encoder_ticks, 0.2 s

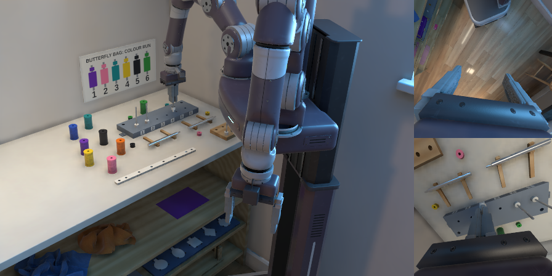R joints 65 52 19 92 -1 18 1, 228 -553 921, 0 0 -100, 91 42 0, 4. L joints 60 13 29 128 0 11 -1, 182 402 1039, 0 -1 -100, -87 50 0, 94. Torso joints 849. Base. Camera 471 1184 1704, -19 -85 -48, -98 20 4
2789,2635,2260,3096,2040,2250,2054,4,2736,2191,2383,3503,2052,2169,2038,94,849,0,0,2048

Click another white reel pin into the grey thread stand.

2729,2690,2226,3011,2040,2311,2050,0,2736,2191,2383,3503,2052,2169,2038,94,849,0,0,2048
